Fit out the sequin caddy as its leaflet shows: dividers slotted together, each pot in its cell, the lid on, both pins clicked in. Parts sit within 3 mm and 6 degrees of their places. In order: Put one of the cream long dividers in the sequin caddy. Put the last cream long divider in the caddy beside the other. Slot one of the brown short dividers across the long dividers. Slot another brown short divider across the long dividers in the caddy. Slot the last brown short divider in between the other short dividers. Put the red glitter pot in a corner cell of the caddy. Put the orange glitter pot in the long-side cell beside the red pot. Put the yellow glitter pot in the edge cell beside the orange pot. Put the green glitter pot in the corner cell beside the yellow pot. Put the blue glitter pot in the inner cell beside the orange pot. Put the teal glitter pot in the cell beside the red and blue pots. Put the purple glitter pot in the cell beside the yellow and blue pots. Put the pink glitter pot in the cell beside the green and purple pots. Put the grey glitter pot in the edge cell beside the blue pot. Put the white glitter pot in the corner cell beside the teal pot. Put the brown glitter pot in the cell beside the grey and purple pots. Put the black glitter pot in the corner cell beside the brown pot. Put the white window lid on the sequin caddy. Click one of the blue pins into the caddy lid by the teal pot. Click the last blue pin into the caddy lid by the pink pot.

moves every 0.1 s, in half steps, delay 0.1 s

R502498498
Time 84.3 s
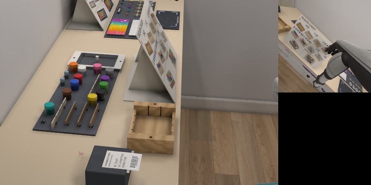C529 R563642706500600499401500487136t521485675i530648677m506649678r482650673l460647646e646561627

Ri499500500m500497500
Ri497500500m500473498r500485502l500497502
Ri494500500m501438479r501441491l502469509
Ri493500499m502425446r502417458l509424494
Rm503447440r503432425l510415454
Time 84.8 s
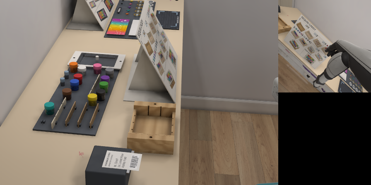C529 R563642706500600499401500487125t521485675i526648677m506614673r482623674l461636651e646561627

Rm502479459r502471437l506449436
Rm501496485l501487453
Rm500499492l500502483
Ri500501500m500500494r501500497l501502492
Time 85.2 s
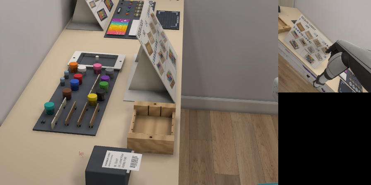C529 R564642706500600499401500487097t521484675i522643678m509562612r485557597l469554593e646561626

R500496498t500506501i500496500
R500492498t500511501i500490500
Rt500514501i500488500
Rt500513500i500489500
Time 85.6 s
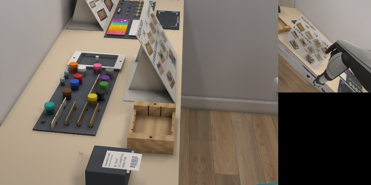C529 R563641706500600499401500487087t522491676i522637678m509562606r486557594l470556585e646561627

R502498498t500512500i500488500
Rt500512500i500488500
Rt500512500i500489500
Rt500511500i500488500
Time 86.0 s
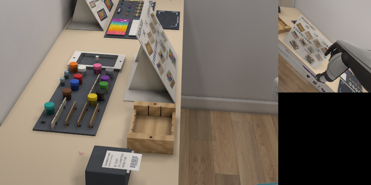C529 R563641706500600499401500487063t522507677i522621678m509562606r486557594l470556585e646561626

Rt500510500i500488500
R502498496t500510500i500488500
Rt500510500i500488500
Rt500510500i500488500
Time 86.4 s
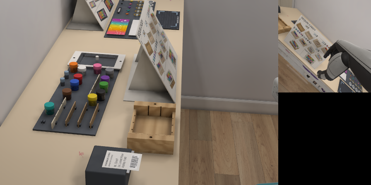C529 R564641706500600499401500487041t522521677i522606678m509562606r486557594l470556585e646561626

R500498498t500510500i500487500
Rt500510500i500487500
Rt500511500i500492500
Rt500511500i500494500 B501497500
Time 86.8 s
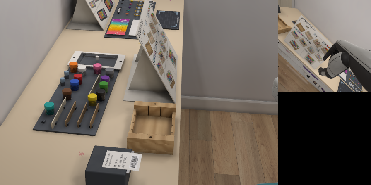C529 R563641705500600499401500487020t522534677i522590679m509562606r486557594l470556585e646561626

Rt500511500 B504488500
Rt500502499i501494498m500500499 B507475500
Rt501510497i502487496m500500496r499501497l500500497 B511463500
Rt500503500i500501500m500500499r499500500l500499500 B514454500
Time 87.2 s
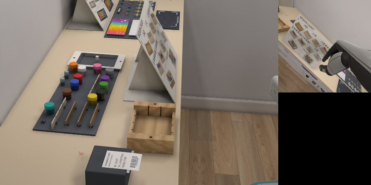C529 R561640710500600500401500487005t522546677i523583678m509562606r486557594l470556585e644561631

Rt500506499i500497499m500500499r500500499l500500499 B517447501
Rt500510497i501492497m500500497r500501496l501501497 B518442501
Rt499499501i499505501m500500502r500500501l500500501 B518439500
Rt499499501i499503501m500500502r500500501l500500501 B518440500
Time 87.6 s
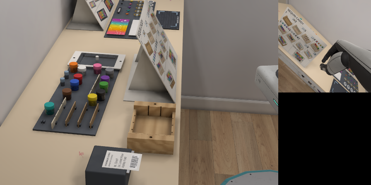C529 R551641731500600500401500487000t522554674i524575675m509562603r486557591l470556583e634561652

Rt499495502i498509503m500500503r500500503l500500502 B517443500
Rl501500501 B516448500
B513456501
Ri500501500 B510466501
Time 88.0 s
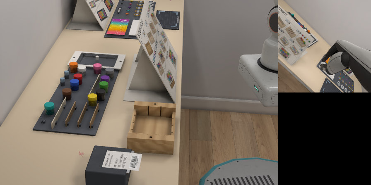C529 R541641756500600499401500487000t521551676i522582678m509562605r486557593l470556584e623561676

B507478500
B503490500
hold
hold
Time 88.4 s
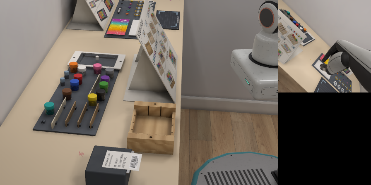C529 R536641765500600499401500487001t521550676i523583678m509562605r486557594l470555585e619561686

hold
hold
R489498486
R475496471502502500500
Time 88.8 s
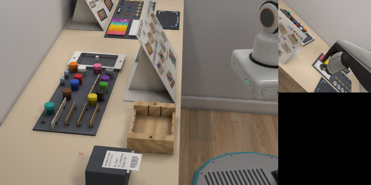C529 R536641765500600499401500487001t521550676i523583678m509562605r486557594l470555585e619561686

R452492450506504498500
R433490433508506498500
R423490421508508498500
R419490417508508498500
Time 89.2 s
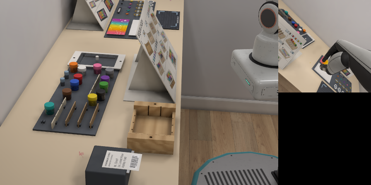C529 R527640756502600502401502490001t521550676i523583678m509562605r486557594l470555585e618559681

R419490419508508498500
R419490419508506500500
R421494415508506500500
R427500415508508498500
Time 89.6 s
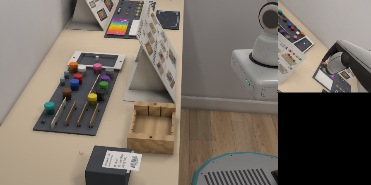C529 R509638739505600507400506496001t521550676i523583678m509562605r486557594l470555585e616558674

R439516412508508500500
R451534412506506500500
R460548409506504500500
R464556407506506498500
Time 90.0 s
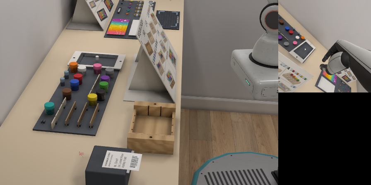C529 R495642721509599512400508502001t521550676i523583678m509562605r486557594l470555585e613558670

R466556407506506498500
R466556405506506498500
R466556407506504500500
R468558405504504498500
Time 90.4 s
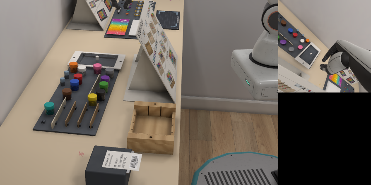C529 R488654701512598516401511507001t521550676i523583678m509562605r486557594l470555585e609559666

R468558407504506498500
R467556411506506498500
R466558407506506498500
R466558407504506498500
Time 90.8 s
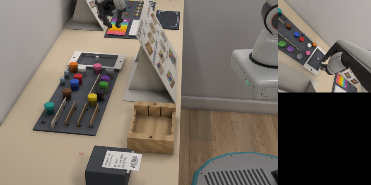C529 R480667681516597520402514512001t521550676i523583678m509562605r486557594l470555585e599562661

R466556407504504498500
R469556411506504498500
R469556411506506498500
R469556411504506498500
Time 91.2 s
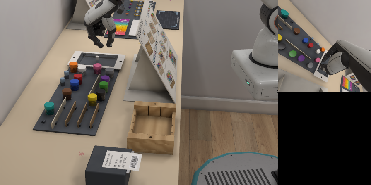C529 R473680662520595523403516517001t521550676i523583678m509562605r486557594l470555585e587569654

R469556413504504496500
R471550423504504498500
R482536447502502500500
R491520474500500500500
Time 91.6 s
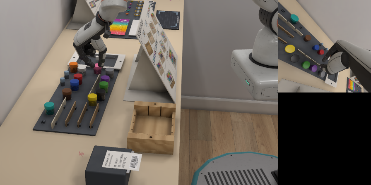C529 R466692643524594526404518522001t521550676i523583678m509562605r486557594l470555585e575579644

R498508490
R500506494
R500502498
hold
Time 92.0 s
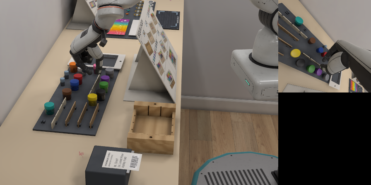C529 R464696639524593526404519522001t521550676i523583678m509562605r486557594l470555585e572582642

hold
hold
R502498500500502500500
hold
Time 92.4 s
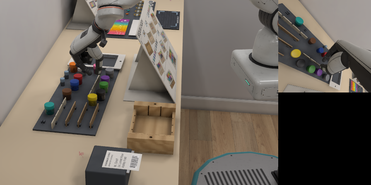C529 R464696639524593526404518522001t521550676i523583678m509562605r486557594l470555585e572583642

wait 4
R502498502
R502498504
hold
R502498504
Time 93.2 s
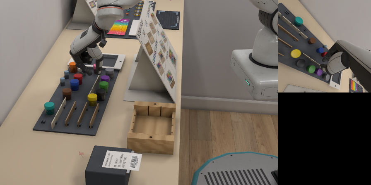C529 R464696639524593526404519523001t521550676i523583678m509562605r486557594l470555585e572583642

hold
hold
R502504504492502502500
R502514508484504503500
R505524514474506505500
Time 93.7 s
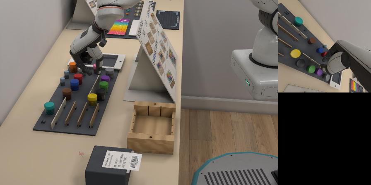C529 R464696639524594524404519523001t521550676i523583678m509562605r486557594l470555585e572582643

R505532514468508505500
R505534514470508505500
R504534510476506505500
R504526506486504505500
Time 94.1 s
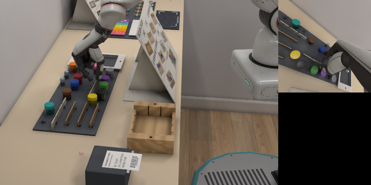C529 R465703640522597504405521524001t521550676i523583678m509562605r486557594l470555585e572581648

R502516504
hold
R502500500
hold
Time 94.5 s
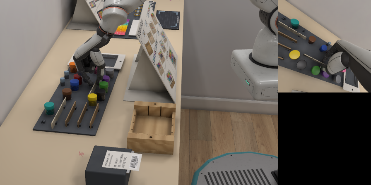C529 R465708641521598498405520524001t521550676i523583678m509562605r486557594l470555585e571582650

hold
Rt500502500i500498500
R502500502t500504500i500496500
Rt500504500i500496500
Rt500504500i500495500
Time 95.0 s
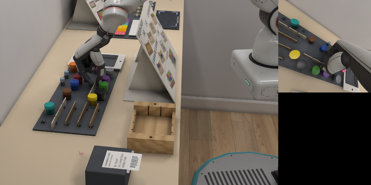C529 R465708641520598498405520524000t521552676i523580678m509562605r486557594l470555585e571582650

Rt500504500i501495500
Rt500504500i501495500
Rt500501499i500497499
R502496500t501507498i501492497m500500497r500500498l500500498
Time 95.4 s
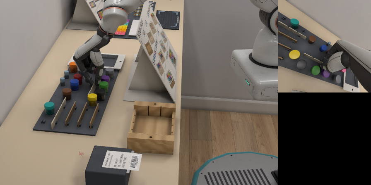C529 R465708641520598498405520524000t521555677i523577679m509562605r486557594l470555585e571582650

R502488500t501512496i502487495m500499495r500500496l501500496
R500474500t501515495i502486495r500500496
R500456500m500500495r500500496l501501496
R502442498t502514495i503486495m500500495r500500496l501501496
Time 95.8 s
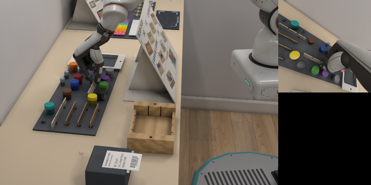C529 R465704641520598498405520524000t521557676i523575678m509561601r486557590l470556581e572581650

R505436482500500502500m500500496r500500496
R509440462m500500496r500501496l500501497
R513448433500498504500m500500496r500501496l500501497
R515458413502498508500m500500496r499501496l500501497
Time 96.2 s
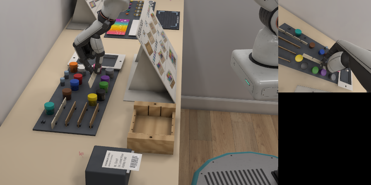C529 R466692635518598498405518524000t522557676i525575678m509562594r486557585l470557576e577576649

R518460399502498508500m500501496r499501497l500501497
R520464399500498508500
R530470405500498510500m500502498r500502498l500501498
R545482410500498508500
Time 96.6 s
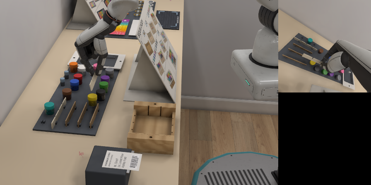C529 R469684614512599499403511523000t522557676i525575678m509563590r486558581l469559573e583573642

R563494419500498508500
R577504429500498510500r499502499
R585510429500498510500
R587510431500498510500
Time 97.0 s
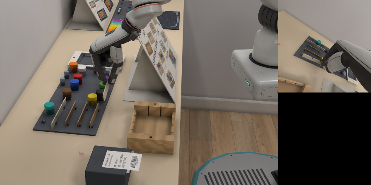C529 R483683596503600501403503522000t522557676i525575678m509564589r486560579l469559572e593568637

R587512431502498508500
R585512431502498508500
R583514433500498508500
R580514437500498508500
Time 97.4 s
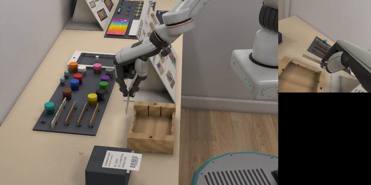C529 R501686580495600502402495521000t522557676i525575678m509564589r485561579l469559572e602565632

R564516449500498506500
R545520466
R523518485
R510512496
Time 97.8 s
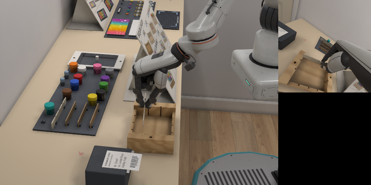C529 R512690571491600503402490520000t522557676i525575678m509564589r485561579l469559572e607565628

R502504502
R500502504
hold
hold
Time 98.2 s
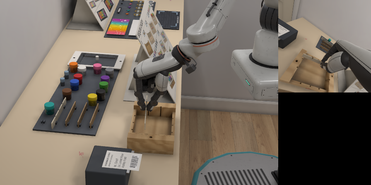C529 R513691570491600503402491520000t522557676i525575678m509564589r485561579l469559572e607565627

hold
hold
Rt502513496
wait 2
R506510506504502502500
R508522510510504504500
R508522508508504502500
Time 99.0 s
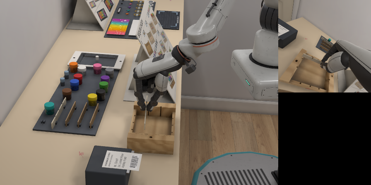C529 R513692571491600504403491520000t522557676i525575678m509564589r485561579l469559572e606565626

R504510502
R502502502500506500500
R502500502502508500500
R502500500502508500500t503514495
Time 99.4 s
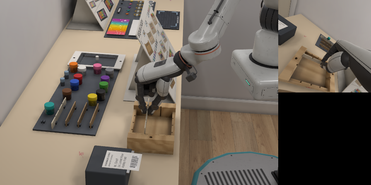C529 R514695572491599507403489523000t522557676i525575678m509564589r485561579l469559572e605567623

R500500500502506500500
R498502500500500500500
R498502500496494500500
R500504502494494502500
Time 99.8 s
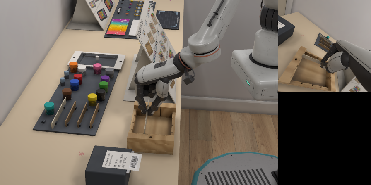C529 R514696571491599509404489526000t522557676i525575678m509564589r485561579l469559572e604568622

R502504504492496502500
hold
R504500502498498500500
R504500500
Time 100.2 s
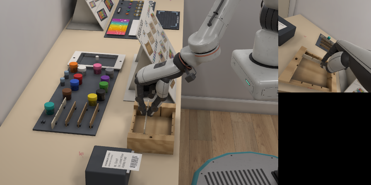C529 R514697572490599504404489524000t522557676i525575678m509564589r485561579l469559572e605567623

R504498500498500500500
R504500502
R502500502498500500500
R500502504498500500500
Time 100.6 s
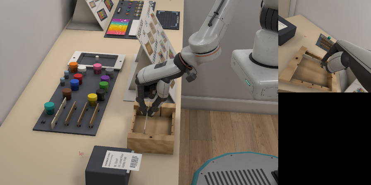C529 R514697571490599504403489524000t522557676i525576678m509564589r485561579l469559572e605567624

R500502506
R500504506
R500506504
R502506502
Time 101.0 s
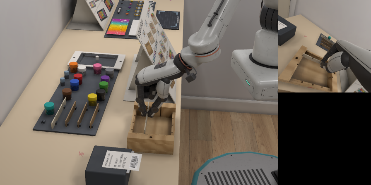C529 R514698572490599503403490524000t522557676i525576678m509564589r485561579l469559572e605567624

R502502500
hold
hold
Rt503513496i501485494
hold
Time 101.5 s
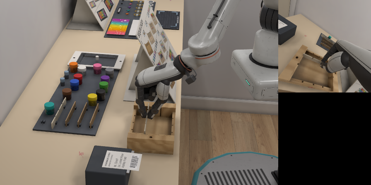C529 R514699572490599503403490524000t522557676i525576678m509564589r485561579l469559572e604567623

hold
R502508502
R502516502
R502524502
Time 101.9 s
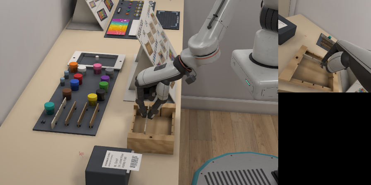C529 R514700572490599503403489524000t522557676i523575678m509564589r485561579l469559572e604568623

R502528504
R502522504
R502512502
hold
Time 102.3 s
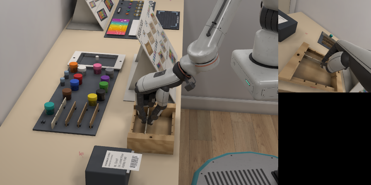C529 R514705572490599503403490524000t522557676i523575678m509564589r485561579l469559572e602570621

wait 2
R502500502t502507498i501493498
Rt500499500i500499500
Ri500501500
R500498502t500498500i500501499
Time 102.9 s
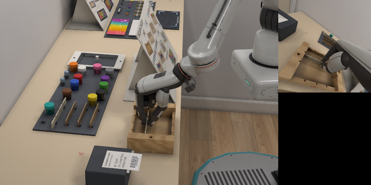C529 R514706572490599503403489524000t521556676i523577679m509564589r485561579l469559572e601570620

R500488502t501498500i500502499
R500476502t501497500i500503500
R498460502t500495500i499506500m500498504r500498505l501498505
R492450504m500499505l500498505
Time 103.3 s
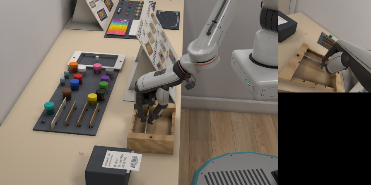C529 R514703572490599503403489524000t522553676i523579678m509564590r485561580l469559572e602569621

R468454509504500500500m500499510r501496506l501498508
R444470512506500498500m500500507r500498507l501499506
R419486515508500498500m500500504r500499506l500500504
R405496520510500498500m500500503r500501505l500500502
